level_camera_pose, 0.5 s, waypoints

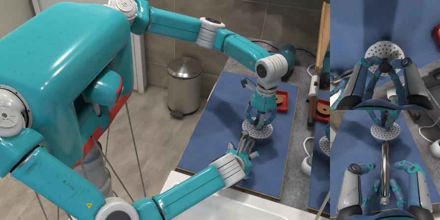R 217 783 659, 36 64 68, 41 55 -73, 46, tips 0 -36 123, 35 0 123, 0 24 125, -24 0 125. L 296 758 803, 0 100 0, 18 0 98, 21, tips 0 17 123, 17 0 123, 0 -17 122, -17 0 123. Base. Camera 832, -1 66 75, 100 2 0
R554696415536564568541555427046t500500500i500500500m500500500r500500500 L574690451500600500518500598021t500500500i500500500m500500500r500500500 B500500500

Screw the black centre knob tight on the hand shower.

R554696415536564568541555427031i500500501m500492497r508500497 L574690451500600500598500522006t500478487i470500480m500529481r532500479
